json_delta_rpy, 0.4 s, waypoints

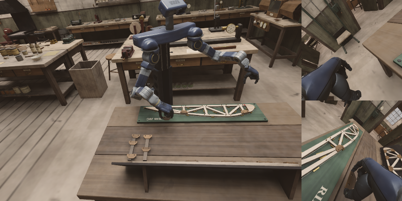R 398 -303 80, 0 0 -100, 56 83 0, 33, tips 15 14 124, 15 80 125, 6 44 64, -10 41 57, -21 41 52. L 481 443 109, 0 -1 -100, -64 -77 0, 43, tips 15 -7 125, 15 -86 126, 6 -44 74, -10 -40 66, -21 -39 59. Base. Camera 1087 -735 807, -74 35 -58, 49 86 -10

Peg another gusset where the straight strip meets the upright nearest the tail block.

{"right": {"position": {"x": -35.1, "y": 110.8, "z": 0.0}, "rotation": {"roll": 0.1, "pitch": 0.2, "yaw": -0.5}, "grip": 0.19, "thumb": {"thumb_x": 0.7, "thumb_y": 15.0, "thumb_z": -2.0}, "index": {"index_x": 1.2, "index_y": -14.8, "index_z": -1.9}, "middle": {"middle_x": 0.0, "middle_y": 1.0, "middle_z": -1.6}, "ring": {"ring_x": 0.0, "ring_y": 1.7, "ring_z": -1.2}, "little": {"little_x": 0.4, "little_y": 0.0, "little_z": -0.2}}, "left": {"position": {"x": 0.0, "y": 0.2, "z": 0.1}, "grip": 0.44, "thumb": {"thumb_x": -0.9, "thumb_y": 0.0, "thumb_z": 0.0}, "index": {"index_x": 0.0, "index_y": 0.7, "index_z": 0.0}, "middle": {"middle_x": 0.0, "middle_y": -0.2, "middle_z": -0.6}, "ring": {"ring_x": -0.1, "ring_y": 0.1, "ring_z": 0.0}, "little": {"little_x": 0.3, "little_y": 0.0, "little_z": 0.1}}}
